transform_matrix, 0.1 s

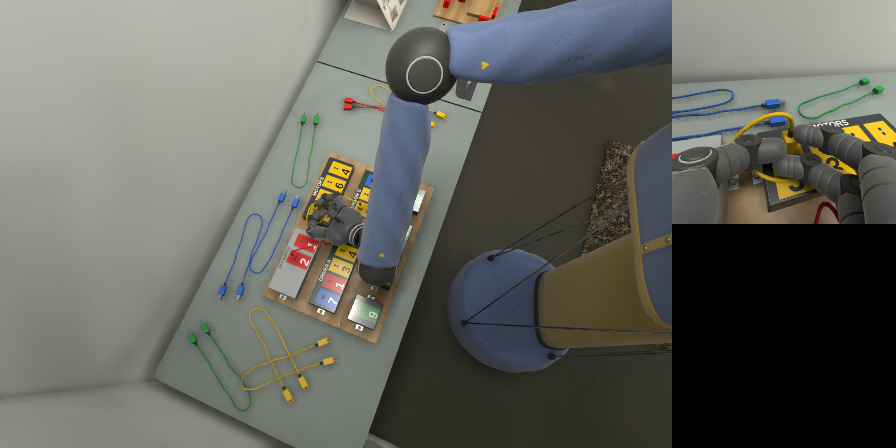R 844 -72 921, 71 -47 -53, -53 -85 5, 0, tips 0 -9 159, 15 18 165, -15 0 157. Base. Camera 674 315 2005, 9 -31 -95, -99 -14 -5
matrix: 0.471 -0.529 0.706 0.844 -0.244 -0.847 -0.472 -0.072 0.848 0.050 -0.528 0.921; gripper: 0.000; thumb: 0.000 -0.009 0.159; index: 0.015 0.018 0.165; middle: -0.015 0.000 0.157
base: 0.000 0.000 0.000

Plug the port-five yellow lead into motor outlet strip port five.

matrix: 0.473 -0.530 0.704 0.843 -0.246 -0.847 -0.471 -0.073 0.846 0.049 -0.531 0.915; thumb: 0.000 0.008 0.146; index: 0.015 -0.006 0.150; middle: -0.015 -0.007 0.152
